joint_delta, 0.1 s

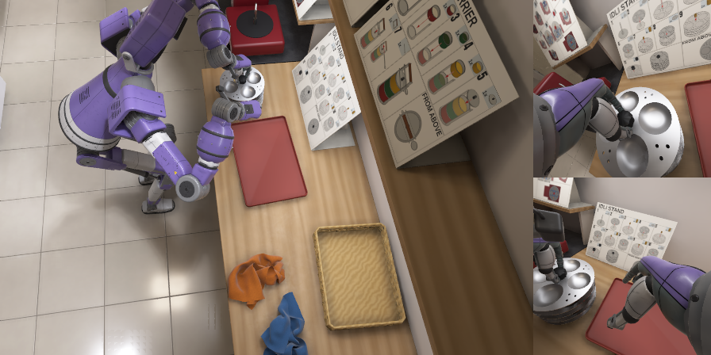R joints 88 63 -20 127 82 -88 57, 471 -196 193, -2 40 -91, 100 5 0, 52, tips 14 1 125, 15 92 126, 6 44 74, -10 40 66. L joints 153 12 -100 107 84 -100 123, 489 -11 156, 0 0 -100, -84 -54 0, 19, tips 15 -23 125, 15 -69 126, 7 -44 74, -10 -40 66. Torso joints 288. Base. Camera 245 -1101 1551, 16 41 -90, 97 -22 7

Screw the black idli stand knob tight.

R500500500500500500500499t500501500i500500500m500500500r500500500 L499500499501499501501484t500499499i500503499m500500500r500500499
